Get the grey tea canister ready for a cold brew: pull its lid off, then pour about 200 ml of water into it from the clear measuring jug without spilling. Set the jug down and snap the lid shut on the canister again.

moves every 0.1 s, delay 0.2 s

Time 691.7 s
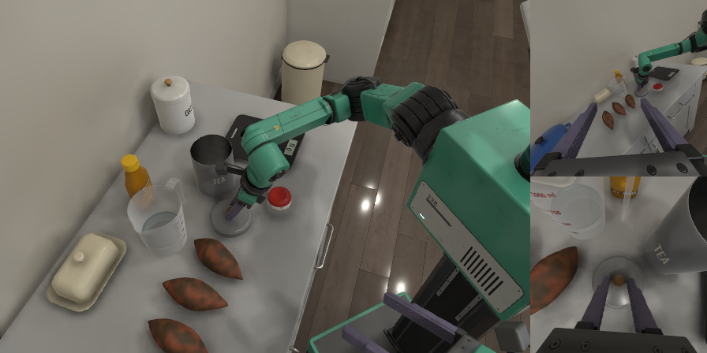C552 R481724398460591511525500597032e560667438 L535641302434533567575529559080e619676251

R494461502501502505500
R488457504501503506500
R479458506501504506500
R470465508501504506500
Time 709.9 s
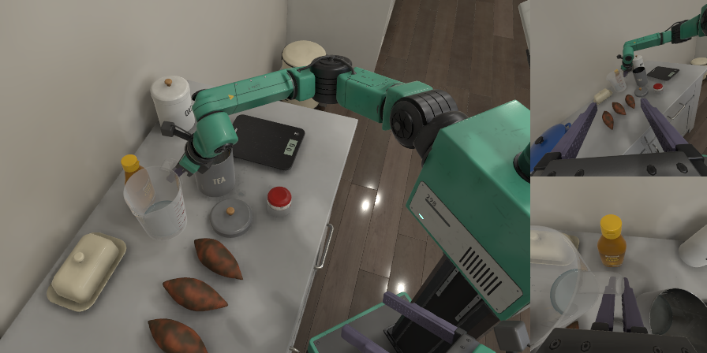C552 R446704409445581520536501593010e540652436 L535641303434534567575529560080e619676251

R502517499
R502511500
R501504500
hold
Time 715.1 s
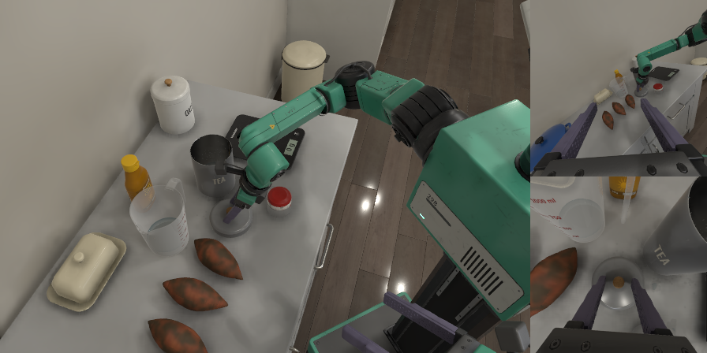C552 R480724398459591511526500597047e556659441 L535641302434533567575529560080e619676251

R502499500500500500460
R501499500500500500460
R501499500500500500474
hold
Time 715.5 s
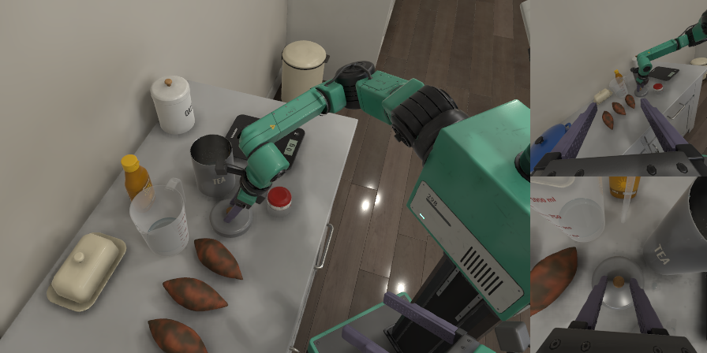C552 R480724398459591511526500597026e556659441 L535641302434533567575529559080e619676251

hold
hold
hold
R501497500
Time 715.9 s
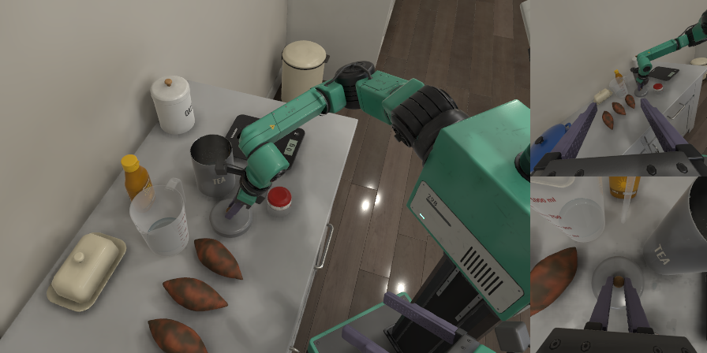C552 R480724398460591511526500597019e556659441 L535641302434533567575529559080e619676251

R501488500
R501477500
R501466500
R501457500
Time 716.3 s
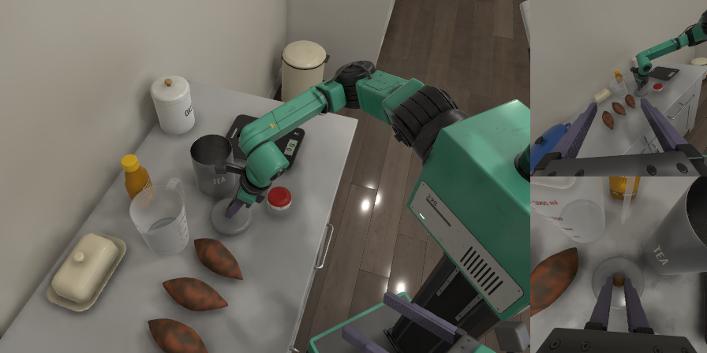C552 R480722398460591511526500597019e556659442 L535641302434533567575529559080e619676251

R502451500
R501449500
R501452500
R501457500
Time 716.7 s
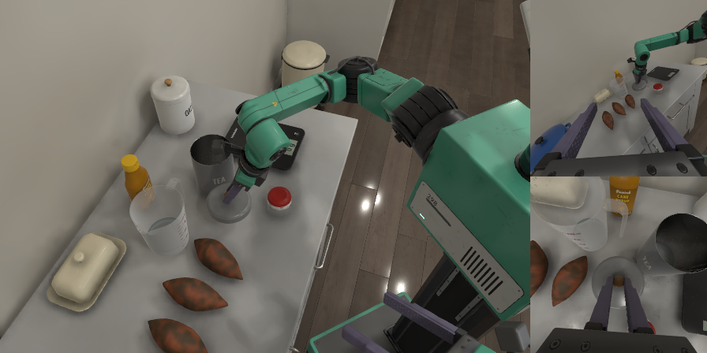C552 R480704398459591510526500597019e556656443 L535641303434533567575529559080e619676251

R501465500
R501475500
R501486500
hold
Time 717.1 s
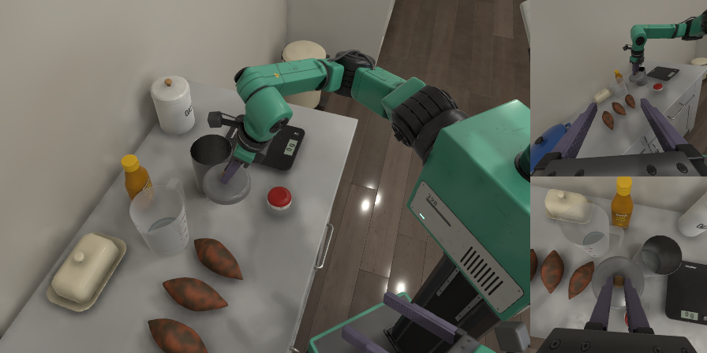C552 R480686398460591511526500597019e552652443 L535641302434533567575529560080e619676252

hold
hold
hold
hold
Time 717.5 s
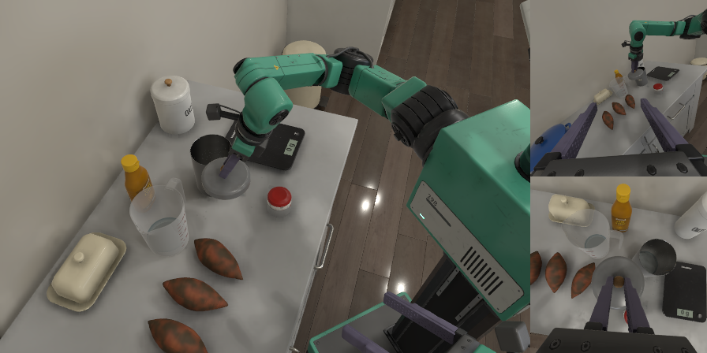C552 R480683398460591511526500597019e550650443 L535641302434533567575529559080e619676251

R501500500
hold
hold
R502499500
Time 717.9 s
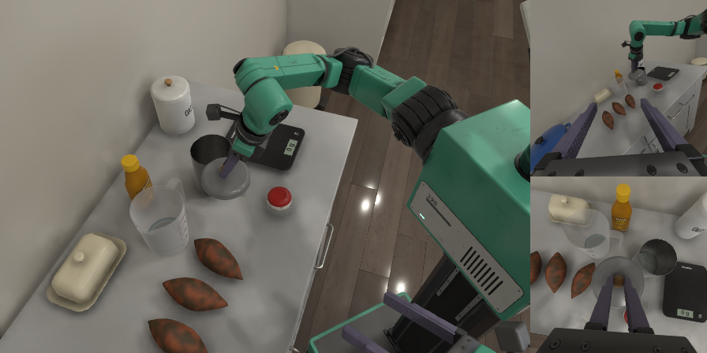C552 R480683398460591511526500597019e551650443 L535641302434533567575529559080e619676251

hold
hold
hold
hold
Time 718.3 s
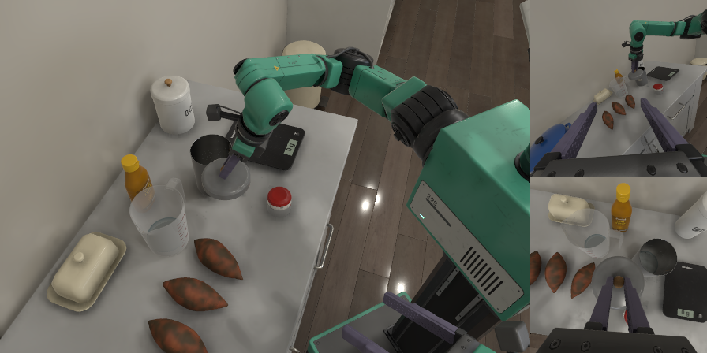C552 R480683398460591511526500597019e551651443 L535641302434533567575529559080e619676251

hold
R497499511500498500500
R493499522500495500500
R490500531500493500500
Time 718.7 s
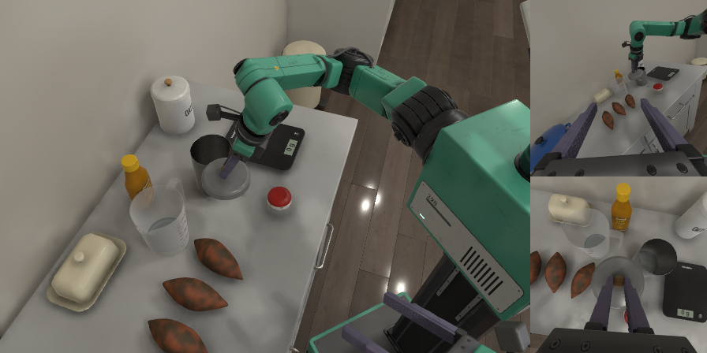C552 R480683398460591511526500597019e551651443 L535641302434533567575529559080e619676251

R488499536501491501500
R487498538501489501500
R488499538501489500500
R489501534501491500500
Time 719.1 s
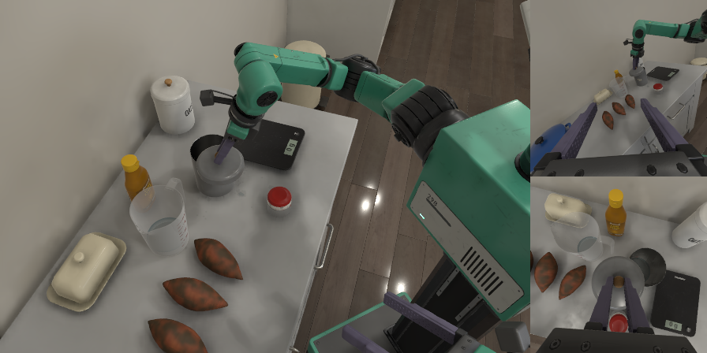C552 R476683410459591506515500599019e556657442 L535641303434533567575529559080e620676251

R491504528500493501500
R494508519500495501500
R497510511501496500500
R499506504
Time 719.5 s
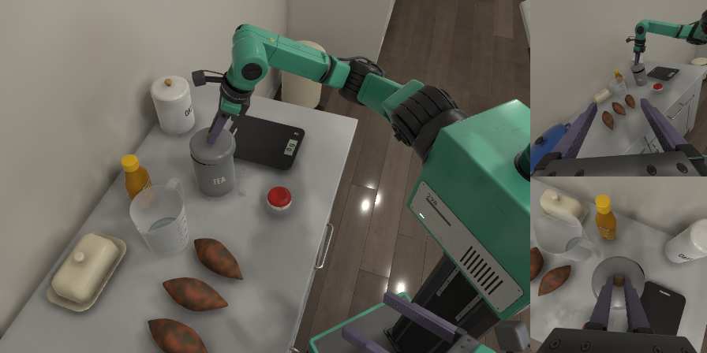C552 R470684426458591500501501600019e559659442 L535641303434533567575529559080e619676251

R501501500
hold
hold
hold
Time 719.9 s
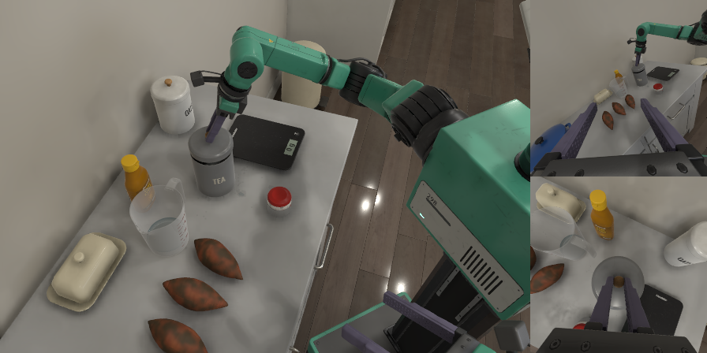C552 R469687429459591499497500600019e560659442 L535641303434533567575529559080e619676251

hold
R501498500
hold
hold
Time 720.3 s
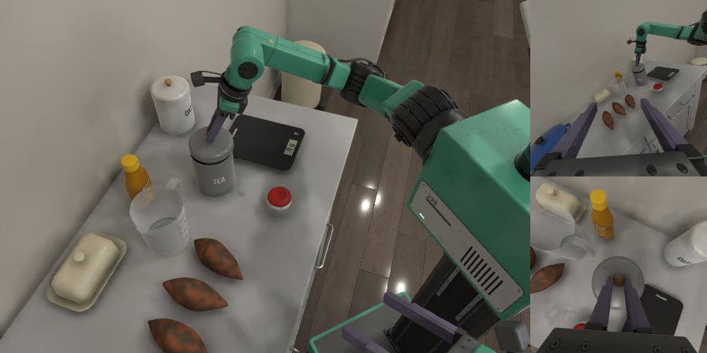C552 R469687429459591499497500600019e560659442 L535641303434533567575529559080e619676251

hold
R502503499
R502507499
R502508500
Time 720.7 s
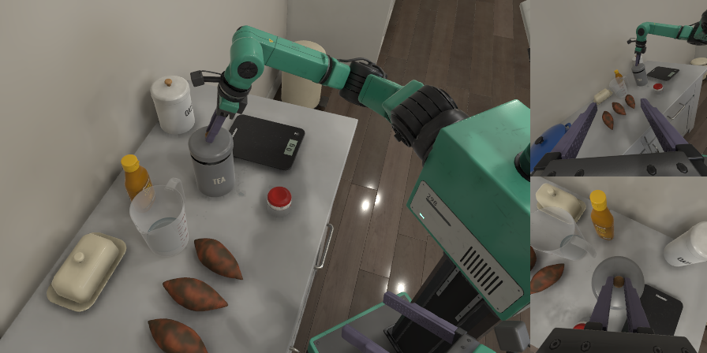C552 R469687429459591499497500600019e560659442 L535641303434533567575529559080e619676251

R501508500
R501507500
R502507500
R502506499
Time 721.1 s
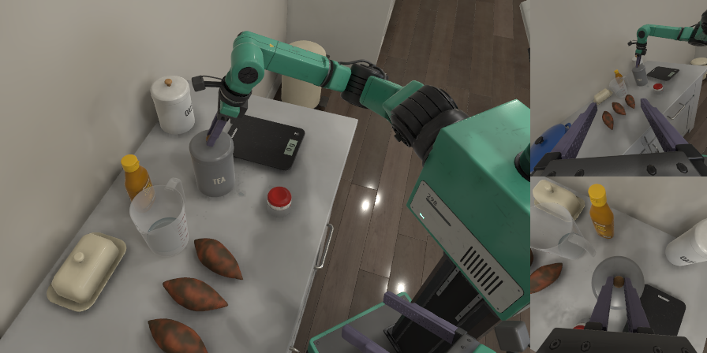C552 R469691429458591499497500600019e561661442 L535641303434533567575529559080e619676251

R502505499
R502503500
R502503500
R502502500
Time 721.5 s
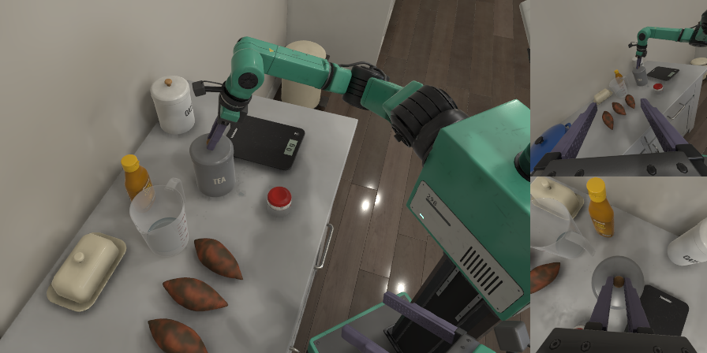C552 R469694428458591499497500600019e561662442 L535641303434533567575529559080e619676251

R502500500
hold
hold
hold
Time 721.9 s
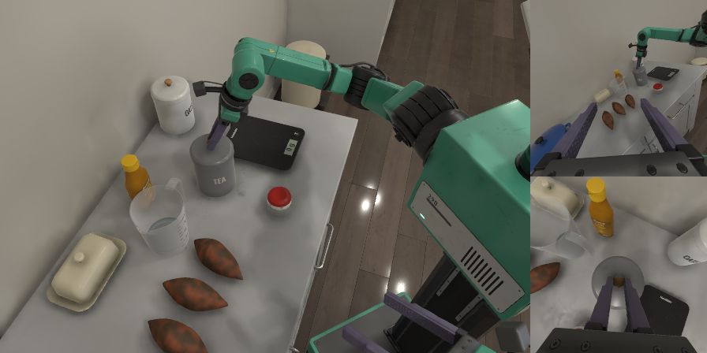C552 R469694428458591499497500600019e562662442 L535641302434533567575529560080e619676252

hold
hold
hold
hold
